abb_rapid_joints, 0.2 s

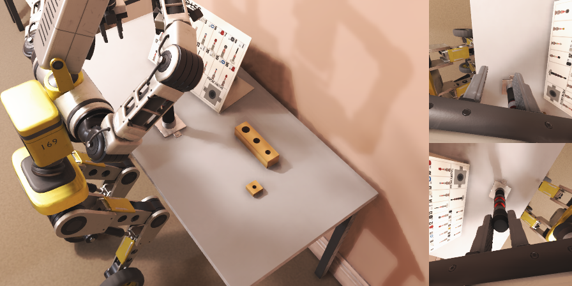R joints 143 20 -105 91 -41 96 119, 353 -50 383, 0 -1 -100, -79 -61 1, 23. L joints 115 61 -77 131 -57 107 -25, 273 215 282, -1 0 -100, 98 -19 -1, 40. Torso joints 271. Base. Camera -117 -929 1186, 35 51 -78, 82 -57 0
T_ROB_R: MoveAbsJ [142.9,19.8,-105.2,90.7,-41.0,95.7,118.7], vmax, fine, tool0;
T_ROB_R: g_MoveTo 23.4;
T_ROB_L: MoveAbsJ [115.0,61.5,-77.2,131.0,-56.5,107.3,-24.7], vmax, fine, tool0;
T_ROB_L: g_MoveTo 40.4;
Set_torso [270.7];
Set_base [0.0,0.0,0.0];

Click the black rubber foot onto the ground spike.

T_ROB_R: MoveAbsJ [142.5,14.5,-103.7,91.0,-39.5,92.0,123.3], vmax, fine, tool0;
T_ROB_R: g_MoveTo 13.6;
T_ROB_L: MoveAbsJ [115.0,61.4,-77.1,130.9,-56.5,107.3,-24.7], vmax, fine, tool0;
